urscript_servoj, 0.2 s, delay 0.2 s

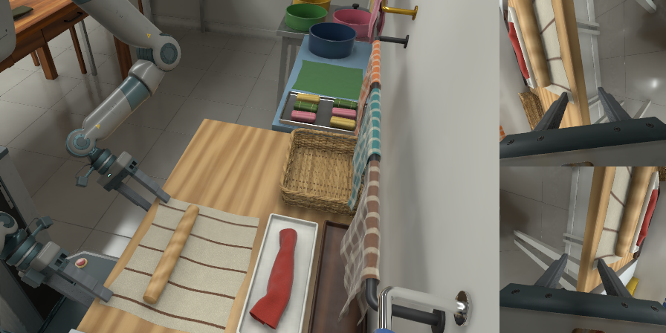R joints 33 32 -122 113 -30 -93 30, 343 -159 803, 74 0 -67, 67 0 74, 72. L joints 33 31 -121 112 -29 -93 29, 349 148 802, 75 0 -66, -66 0 -75, 72. Torso joints 931. Base. Camera 764 -516 1616, -17 73 -67, 97 25 3
servoj([0.5780, 0.5573, -2.1365, 1.9688, -0.5162, -1.6225, 0.5261]) # right
rq_move(113) # right
servoj([0.5758, 0.5364, -2.1185, 1.9562, -0.5055, -1.6231, 0.5121]) # left
rq_move(113) # left
set_torso([0.931])
set_base([0.000, 0.000, 0.0000])

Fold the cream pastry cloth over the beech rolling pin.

servoj([0.5458, 0.5607, -2.1368, 1.9812, -0.5407, -1.6434, 0.5185]) # right
rq_move(114) # right
servoj([0.5458, 0.5366, -2.1273, 1.9672, -0.5280, -1.6468, 0.5117]) # left
rq_move(114) # left
set_base([0.000, 0.000, 0.0001])
